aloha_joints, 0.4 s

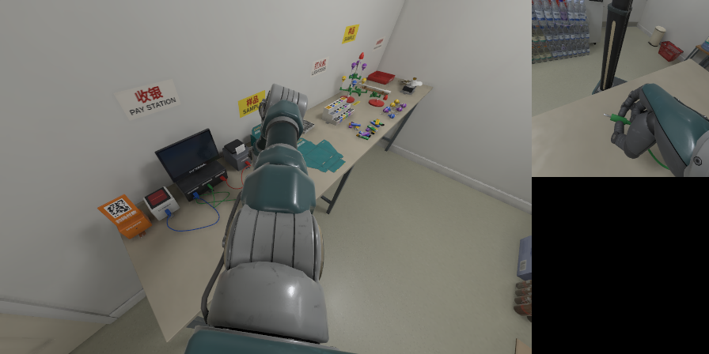R joints -1 94 -71 71 -32 70 40, 73 -552 878, -37 -1 -93, 2 100 -2, 1, tips 18 35 106, 19 56 108, 7 44 64, -10 42 57, -22 41 52. Torso joints 824. Base. Head -83 48. Camera 59 -86 1545, 8 -67 -74, -99 -12 0
[-0.020, 1.642, -1.238, 1.236, -0.551, 1.217, 0.699, 0.01, 0.018, 0.035, 0.106, 0.019, 0.056, 0.108, 0.007, 0.044, 0.064, -0.010, 0.042, 0.057, -0.022, 0.041, 0.052, 0.824, 0.000, 0.000, 0.000, -1.452, 0.829]

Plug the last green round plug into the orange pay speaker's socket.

[0.041, 1.726, -1.072, 1.614, -0.943, 1.092, 0.850, 0.00, 0.019, 0.041, 0.103, 0.020, 0.052, 0.105, 0.007, 0.044, 0.064, -0.011, 0.043, 0.056, -0.021, 0.041, 0.052, 0.824, 0.000, 0.000, 0.000, -1.451, 0.829]
